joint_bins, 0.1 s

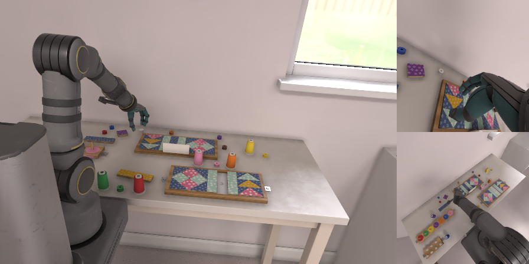R joints 11 5 10 121 -48 25 66, 497 -51 95, 5 -3 -100, 88 -47 6, 39, tips 12 14 105, 20 65 105, 6 66 106. Torso joints 451. Base. Camera -431 -306 567, 89 2 -46, 6 -100 7

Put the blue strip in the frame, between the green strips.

124 130 134 124 136 128 117 125 128 128 128 128 128 128 128 128 128 128 128 128 128
